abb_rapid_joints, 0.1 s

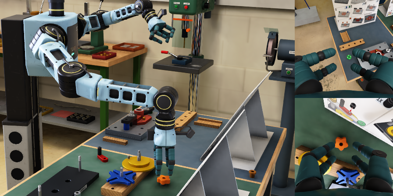R joints 57 58 -52 53 -108 86 -107, 514 -537 66, 1 0 -100, 11 -99 0, 37, tips 19 -27 131, 19 27 131, -19 27 131, -19 -27 131. L joints 68 80 -49 119 -82 61 -92, 510 236 332, 56 -49 -67, -65 -76 0, 29, tips 19 23 109, 19 -23 109, -19 -23 109, -19 22 109. Torso joints 779. Base. Camera 511 -1755 655, -4 96 -29, 100 5 3
T_ROB_R: MoveAbsJ [57.1,58.5,-52.5,53.3,-108.1,86.5,-106.7], vmax, fine, tool0;
T_ROB_R: g_MoveTo 37.2;
T_ROB_R: Set_thumb [18.5,-26.6,130.8];
T_ROB_R: Set_index [18.6,26.7,131.2];
T_ROB_R: Set_middle [-18.6,27.1,131.3];
T_ROB_R: Set_ring [-18.6,-26.9,131.0];
T_ROB_L: MoveAbsJ [68.4,79.7,-49.2,119.1,-82.2,60.8,-92.0], vmax, fine, tool0;
T_ROB_L: g_MoveTo 29.1;
T_ROB_L: Set_thumb [18.5,22.7,108.9];
T_ROB_L: Set_index [18.6,-22.7,109.2];
T_ROB_L: Set_middle [-18.6,-22.9,108.7];
T_ROB_L: Set_ring [-18.6,22.4,109.0];
Set_torso [779.2];
Set_base [0.0,0.0,0.0];

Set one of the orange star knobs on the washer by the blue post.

T_ROB_R: MoveAbsJ [57.4,57.9,-52.7,52.9,-108.6,86.5,-106.6], vmax, fine, tool0;
T_ROB_R: g_MoveTo 37.0;
T_ROB_R: Set_thumb [18.5,-27.5,131.2];
T_ROB_R: Set_index [18.6,27.0,131.3];
T_ROB_R: Set_middle [-18.6,27.4,131.3];
T_ROB_R: Set_ring [-18.6,-27.4,131.4];
T_ROB_L: MoveAbsJ [68.4,79.6,-49.2,118.9,-82.2,60.9,-92.1], vmax, fine, tool0;
T_ROB_L: g_MoveTo 29.0;
T_ROB_L: Set_thumb [18.5,22.1,108.8];
T_ROB_L: Set_index [18.6,-22.9,109.3];
T_ROB_L: Set_middle [-18.6,-23.0,108.6];
T_ROB_L: Set_ring [-18.6,22.5,108.9];
